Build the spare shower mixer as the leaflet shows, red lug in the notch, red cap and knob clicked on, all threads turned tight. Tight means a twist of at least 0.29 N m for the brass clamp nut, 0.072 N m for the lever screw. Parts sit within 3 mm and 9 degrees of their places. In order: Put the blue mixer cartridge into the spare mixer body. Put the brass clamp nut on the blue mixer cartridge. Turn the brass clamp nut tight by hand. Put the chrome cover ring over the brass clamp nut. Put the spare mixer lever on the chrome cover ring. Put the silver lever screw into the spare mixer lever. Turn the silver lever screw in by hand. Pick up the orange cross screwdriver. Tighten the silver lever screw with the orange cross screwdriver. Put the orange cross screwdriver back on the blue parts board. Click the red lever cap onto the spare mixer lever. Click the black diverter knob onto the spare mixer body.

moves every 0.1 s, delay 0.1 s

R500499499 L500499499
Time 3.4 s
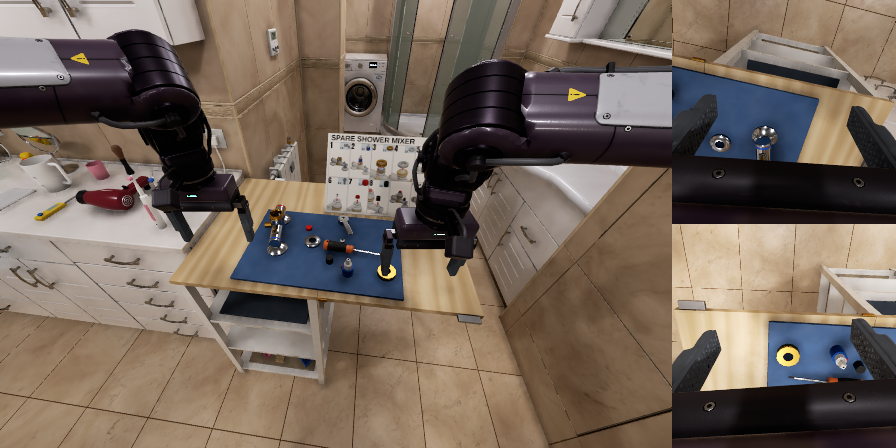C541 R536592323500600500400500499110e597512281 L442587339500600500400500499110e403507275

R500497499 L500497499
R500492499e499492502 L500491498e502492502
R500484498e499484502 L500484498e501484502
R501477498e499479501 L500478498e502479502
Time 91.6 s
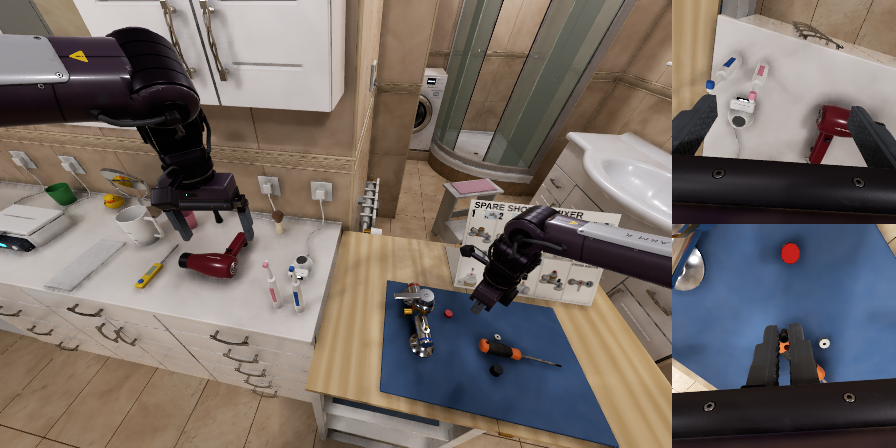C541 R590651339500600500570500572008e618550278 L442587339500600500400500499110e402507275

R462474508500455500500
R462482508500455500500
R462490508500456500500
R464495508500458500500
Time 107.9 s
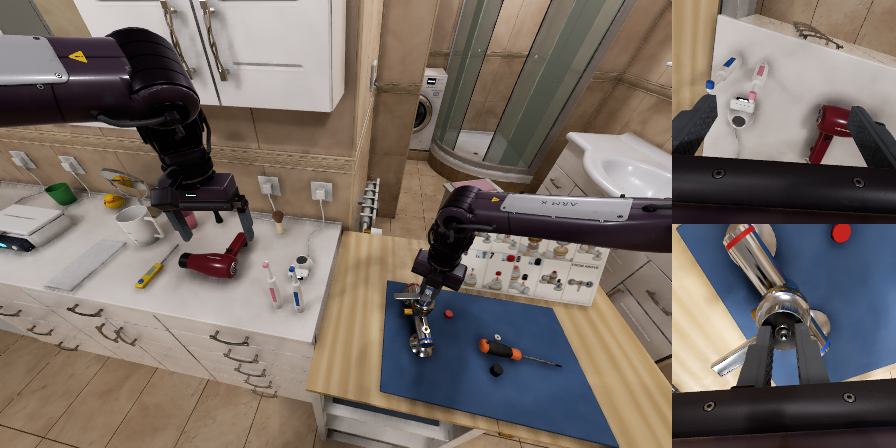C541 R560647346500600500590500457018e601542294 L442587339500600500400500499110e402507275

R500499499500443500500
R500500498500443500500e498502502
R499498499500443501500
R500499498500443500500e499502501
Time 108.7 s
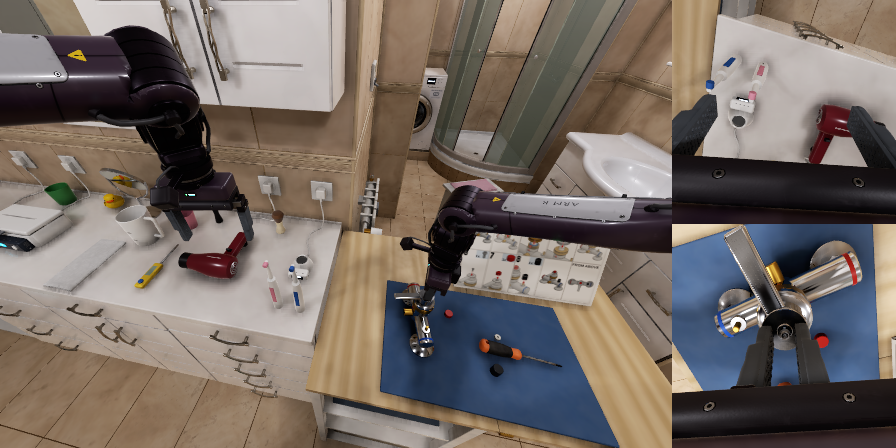C541 R560646346500600500527500596018e602542294 L442587339500600500400500499110e402507275

R499499499500443500500
R500499499500447500500
R500499499500467500500
R500499498500489500500
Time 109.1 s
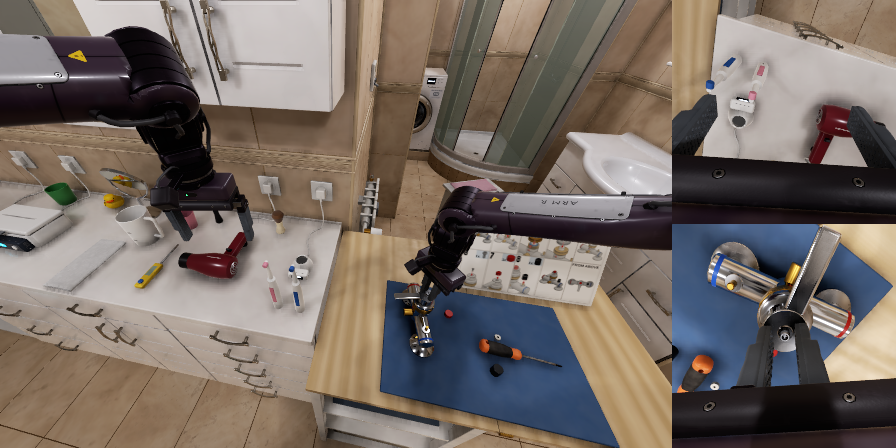C541 R560646346500600500449500586018e601541294 L442587339500600500400500499110e402507275

hold
hold
R500499499500500500482
hold
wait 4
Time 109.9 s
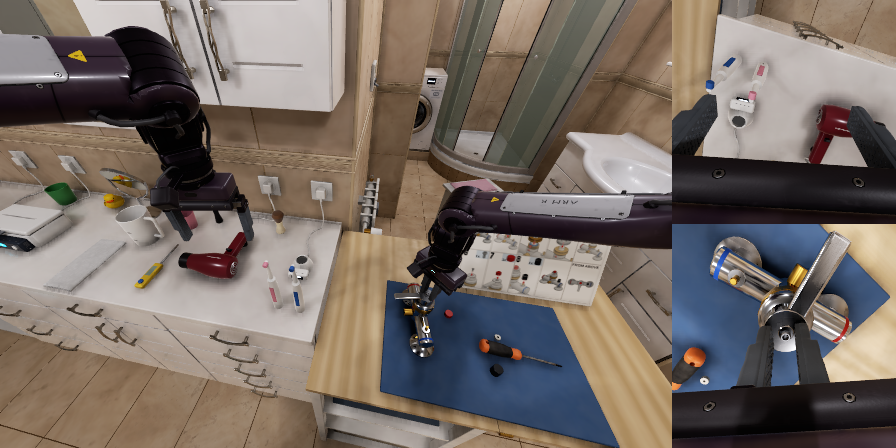C541 R560646346500600500446500584018e601540294 L442587339500600500400500499110e402507275

hold
hold
hold
hold
R501500498500504500500
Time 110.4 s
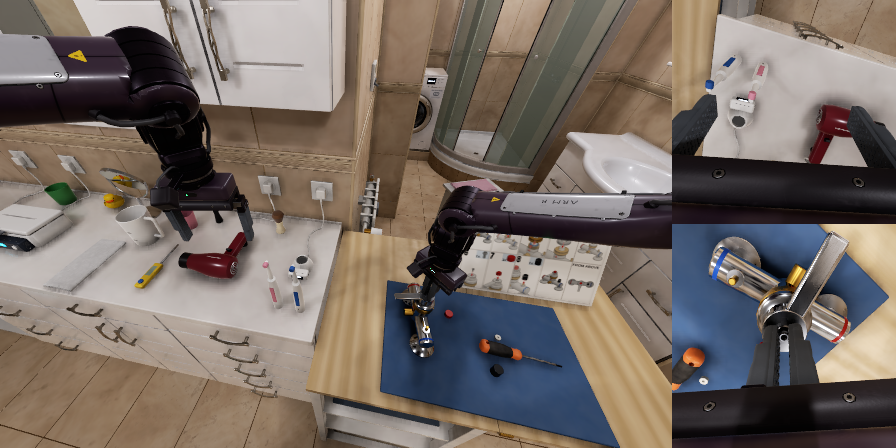C541 R560646346500600500446500584008e601540294 L442587339500600500400500499110e403507275

R501500498500523500500
R501500498500543500500
R501500498499551500500
R501500498499553500500
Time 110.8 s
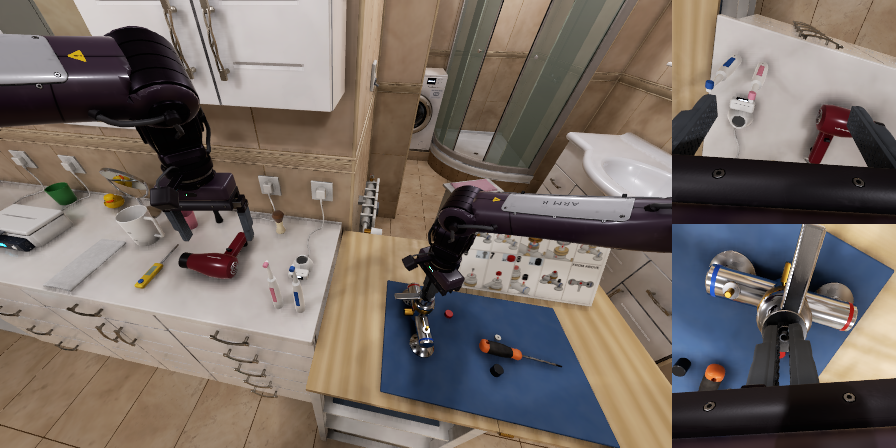C541 R560646346500600500487500599008e602544293 L442587339500600500400500499110e403507275

R501500498500553500500
R501500498500553500500
R501500498500554499500e499508502
R501499498500554499500
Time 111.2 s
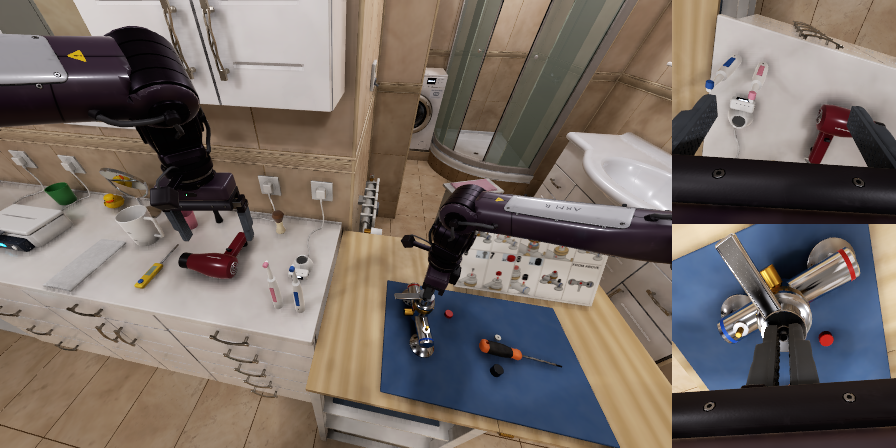C541 R560646346499600500554500584008e604548293 L442587339500600500400500499110e403507275

R501499497499553500500
R501499497500553500500
R501499497500553500500e496501503
R500500497499553500500
